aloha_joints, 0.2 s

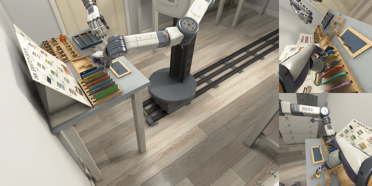R joints 90 51 -88 102 111 -43 6, 549 -84 986, -17 41 -89, 72 67 17, 96, tips 15 -12 123, 21 106 124, 4 106 125, -13 107 122, -28 104 102. L joints 74 17 -62 47 103 -72 -87, 704 56 887, 27 -16 -95, 22 97 -10, 12, tips 15 -33 125, 24 -60 126, 6 -61 126, -10 -40 66, -22 -39 59. Torso joints 622. Base. Camera 1072 717 1467, -46 -51 -72, -69 72 -6
[1.296, 0.291, -1.081, 0.821, 1.792, -1.257, -1.519, 0.12, 0.015, -0.033, 0.125, 0.024, -0.060, 0.126, 0.006, -0.061, 0.126, -0.010, -0.040, 0.066, -0.022, -0.039, 0.059, 1.570, 0.898, -1.528, 1.780, 1.932, -0.752, 0.101, 1.00, 0.015, -0.012, 0.123, 0.021, 0.106, 0.124, 0.004, 0.106, 0.125, -0.013, 0.107, 0.122, -0.028, 0.104, 0.102, 0.622, 0.000, 0.000, 0.000]

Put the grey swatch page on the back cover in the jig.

[1.297, 0.291, -1.081, 0.821, 1.791, -1.256, -1.518, 0.12, 0.015, -0.033, 0.125, 0.024, -0.060, 0.126, 0.006, -0.061, 0.126, -0.010, -0.040, 0.066, -0.021, -0.039, 0.059, 1.569, 0.898, -1.527, 1.779, 1.933, -0.752, 0.099, 1.00, 0.015, -0.012, 0.123, 0.021, 0.106, 0.124, 0.004, 0.106, 0.125, -0.013, 0.107, 0.122, -0.028, 0.104, 0.102, 0.622, 0.000, 0.000, 0.000]
